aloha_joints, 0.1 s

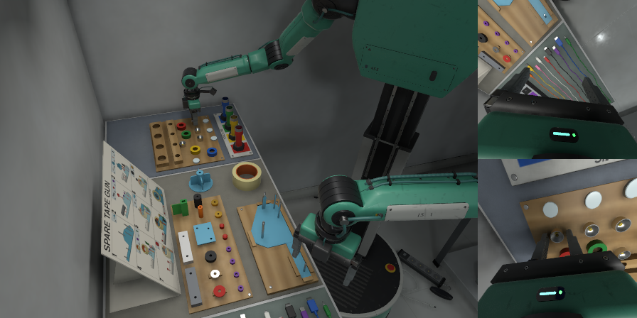R joints -27 34 47 66 43 -76 -14, 138 -780 22, 0 0 -100, 64 76 0, 37. L joints 72 15 -87 74 74 -83 59, 652 31 253, 0 0 -100, 0 100 0, 110. Torso joints 930. Base. Camera 1105 118 929, -62 -42 -66, -57 82 1
[1.256, 0.268, -1.527, 1.283, 1.290, -1.448, 1.027, 1.00, -0.465, 0.589, 0.820, 1.155, 0.758, -1.319, -0.236, 0.33, 0.930, 0.000, 0.000, 0.000]

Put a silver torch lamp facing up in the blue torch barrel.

[1.256, 0.268, -1.527, 1.283, 1.290, -1.448, 1.027, 1.00, -0.465, 0.590, 0.819, 1.153, 0.758, -1.319, -0.237, 0.33, 0.930, 0.000, 0.000, 0.000]
